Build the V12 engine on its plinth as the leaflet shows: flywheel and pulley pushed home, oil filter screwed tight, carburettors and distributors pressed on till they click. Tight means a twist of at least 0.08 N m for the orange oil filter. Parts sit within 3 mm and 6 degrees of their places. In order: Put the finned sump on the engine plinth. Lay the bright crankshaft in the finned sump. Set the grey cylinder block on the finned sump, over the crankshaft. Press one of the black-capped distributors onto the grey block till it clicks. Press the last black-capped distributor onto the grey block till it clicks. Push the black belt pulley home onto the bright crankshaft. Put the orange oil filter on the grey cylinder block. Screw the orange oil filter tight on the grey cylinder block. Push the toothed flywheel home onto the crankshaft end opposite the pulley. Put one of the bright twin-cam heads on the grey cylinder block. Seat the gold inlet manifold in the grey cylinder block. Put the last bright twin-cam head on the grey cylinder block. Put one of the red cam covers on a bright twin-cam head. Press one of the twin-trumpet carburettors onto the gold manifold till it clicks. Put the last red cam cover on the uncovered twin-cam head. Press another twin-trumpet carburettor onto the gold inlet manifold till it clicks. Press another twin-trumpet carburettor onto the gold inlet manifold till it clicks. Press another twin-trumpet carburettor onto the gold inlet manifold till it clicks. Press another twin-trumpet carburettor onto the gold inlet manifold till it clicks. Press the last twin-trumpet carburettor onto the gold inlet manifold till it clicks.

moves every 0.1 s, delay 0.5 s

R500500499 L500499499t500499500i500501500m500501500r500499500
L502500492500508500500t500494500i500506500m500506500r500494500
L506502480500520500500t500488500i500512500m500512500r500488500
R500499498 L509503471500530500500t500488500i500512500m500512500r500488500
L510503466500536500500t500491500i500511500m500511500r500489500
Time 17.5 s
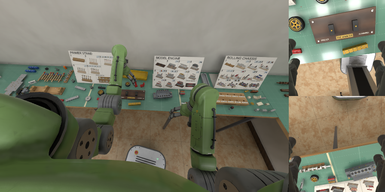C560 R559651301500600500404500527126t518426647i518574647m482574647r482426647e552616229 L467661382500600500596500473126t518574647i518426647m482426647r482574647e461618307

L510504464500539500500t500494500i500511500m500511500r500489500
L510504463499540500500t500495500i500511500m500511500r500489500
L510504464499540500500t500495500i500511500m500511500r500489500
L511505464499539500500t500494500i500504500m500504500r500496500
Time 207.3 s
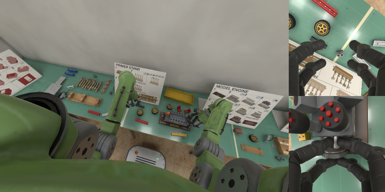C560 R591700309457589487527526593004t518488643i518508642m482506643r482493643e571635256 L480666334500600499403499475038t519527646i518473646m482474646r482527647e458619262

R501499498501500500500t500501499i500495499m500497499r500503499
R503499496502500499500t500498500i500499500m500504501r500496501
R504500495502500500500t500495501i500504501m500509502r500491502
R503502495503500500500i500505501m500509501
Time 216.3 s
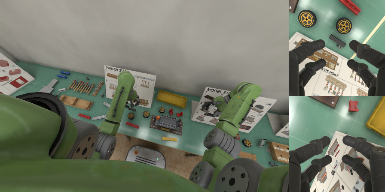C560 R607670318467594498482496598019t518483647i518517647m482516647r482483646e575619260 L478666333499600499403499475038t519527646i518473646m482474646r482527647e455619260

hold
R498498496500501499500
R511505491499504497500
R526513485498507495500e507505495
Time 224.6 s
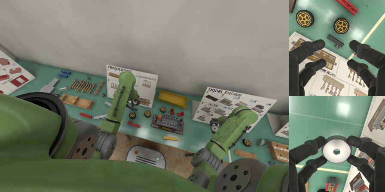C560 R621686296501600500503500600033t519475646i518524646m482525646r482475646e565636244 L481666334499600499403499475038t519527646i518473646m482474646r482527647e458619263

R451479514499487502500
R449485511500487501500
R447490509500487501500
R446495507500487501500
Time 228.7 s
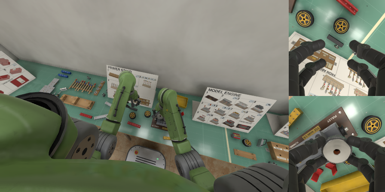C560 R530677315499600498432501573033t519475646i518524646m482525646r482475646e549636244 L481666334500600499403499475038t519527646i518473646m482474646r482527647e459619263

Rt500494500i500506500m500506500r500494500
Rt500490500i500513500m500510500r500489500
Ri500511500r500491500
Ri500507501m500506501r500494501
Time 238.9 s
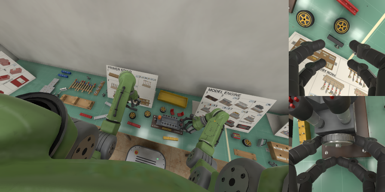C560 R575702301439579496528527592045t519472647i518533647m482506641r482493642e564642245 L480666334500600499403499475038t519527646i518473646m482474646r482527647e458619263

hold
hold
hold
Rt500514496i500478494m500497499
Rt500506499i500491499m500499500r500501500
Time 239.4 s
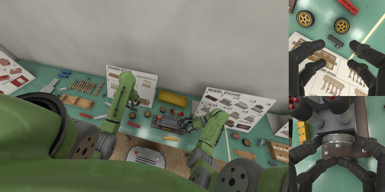C560 R575702301439579496528527592045t519472647i518533647m482506641r482493642e563642245 L480666334499600499403499475038t519527646i518473646m482474646r482527647e458619263

Rt500499500i500501500m500501500r500499500
Rt500499500m500501500
Rt500498500i500501500m500502500r500498500
R500499500t500498500i500501500m500502500r500497500
Rt500495500i500504500m500506501r500494501
Rt500489499i500509499m500521503r500480503
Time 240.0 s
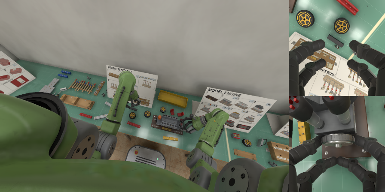C560 R575702301439579496528527592046t519471647i518534647m482507642r482493642e563642245 L480666334500600499403499475038t519527646i518473646m482474646r482527647e458619263

Rt500486499i500511499m500527504r500473504
Rt500492500i500506500m500524504r500476504
Rt500499500i500501500m500515502r500485502
Rt500503501i500497500m500508501r500493501
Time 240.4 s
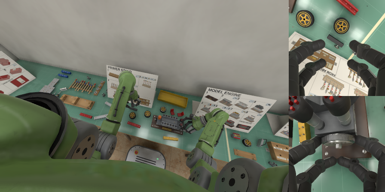C560 R575701301439579496528527592050t519469647i518536647m482508642r482491642e564642245 L481666334500600499403499475038t519527646i518473646m482474646r482527647e458619263

Rt500503500i500496500
Ri500496500r500498500
hold
hold
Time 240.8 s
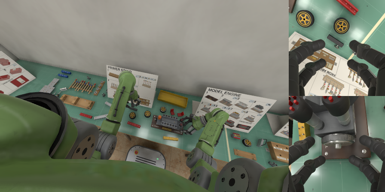C560 R575701301439579496528527592073t519456646i518545647m482534646r482465646e564642245 L481666334500600499403499475038t519527646i518473646m482474646r482527647e458619263

hold
hold
R499499499
hold
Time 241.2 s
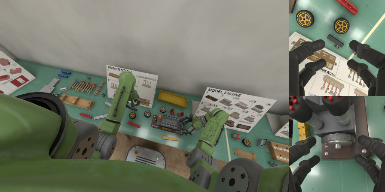C560 R575701301439579496528527592064t519460646i518540647m482539647r482460647e564642245 L481666334500600499403499475038t519527646i518473646m482474646r482527647e458619263

R499500499500499500500
R499500499
hold
R500498499 L499500500
R503489501 L495510504500496500500
R508478504501500500500 L489523510500491500500
R509472507506493499500 L484533516500487500500
R507472510512483498500 L481538519501484500500
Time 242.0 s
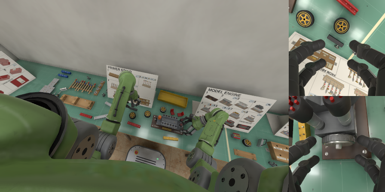C560 R575702301439579495527527592064t519460646i518540647m482539647r482460647e564642245 L481666334500600499403499475038t519527646i518473646m482474646r482527647e458619263

R505472513517476499500 L475537519501483500500
R503473513520473501500t500502500i500498500m500498500r500502500 L468533517501482500500
R499474511519472502500t500507500i500493500m500493500r500507500 L461526513501482500500
R496474508516471501500t500512500i500488500m500488500r500512500 L456520509501482501500
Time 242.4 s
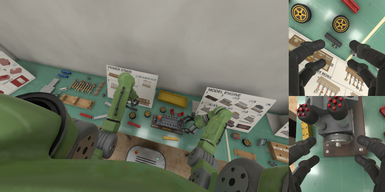C560 R577695302440580496527525593064t519460646i518540647m482539647r482460647e565641246 L478673338500600498406499467038t519527646i518473646m482474646r482527647e458621264

R494477505512471493500t500512500i500488500m500488500r500512500 L453514507502483501500
R492480502508473483500t500504500i500496500m500496500r500504500 L452512506501483501500
R489482500508474478500t500505499i500492498m500492498r500508498 L452510506501484501500
R487482499509474478500t500503500i500496500m500496500r500504500 L454510506501485501500
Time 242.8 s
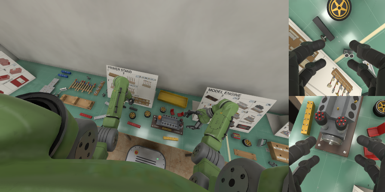C560 R580684307442581496492499600063t519461646i518540647m482539647r482461647e567632249 L466688345500600498417499444038t519527646i518473646m482474646r482527647e458627269

R487483497510474480500t500504499i500494499m500494499r500506499 L462508504501487501500
R489485496511476482500t500500501i500500501m500501501r500499501 L471505503501490501500
R491488496511480486500t500501500i500498500m500498500r500502500e486493474 L483502501e496502504
R493491497509485490500t500506499i500491498m500491498r500509498e491494478 Le498504501
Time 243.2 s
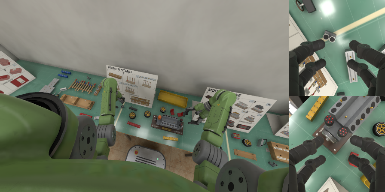C560 R577674309464593488446490583041t519472646i518529647m482528647r482472647e562622249 L444695350501600498436499423038t519527646i518473646m482474646r482527647e454629274

R496494498505491494500t500501500i500499500m500499500r500501500 L500499499
Rm500502500 L501500499500499500500
Rm500505501r500495501
hold
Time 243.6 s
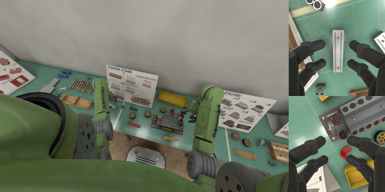C560 R573668309494600496419498558034t519475647i518525647m482524646r482476646e555621239 L432699352501600499448499415038t519527646i518473646m482474646r482527647e452630278

hold
hold
R500500497
hold
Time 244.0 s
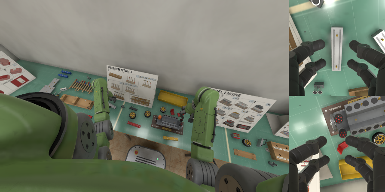C560 R572666309500600500414500551030t519476646i518522646m482522646r482478646e553621236 L432699352501600499449500414038t519527646i518473646m482474646r482527647e451630278

R501500498
hold
R500500499
hold
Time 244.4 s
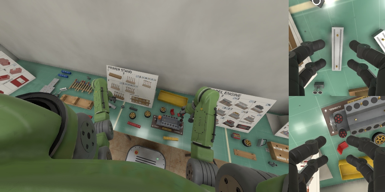C560 R572667309500600500414500551032t519476646i518523646m482524646r482476646e553621236 L432699352501600499449499414038t519527646i518473646m482474646r482527647e451630278

L498503500
L493513503
L490520505
L491520504
L494517502
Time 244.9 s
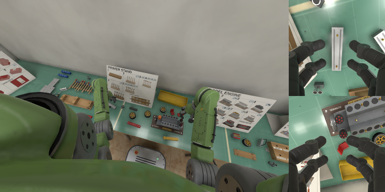C560 R572667308500600500414500551032t519476646i518523646m482524646r482476646e553621236 L432699352501600499449499414038t519527646i518473646m482474646r482527647e451630278

L498516500
L500512499
L500506498
hold
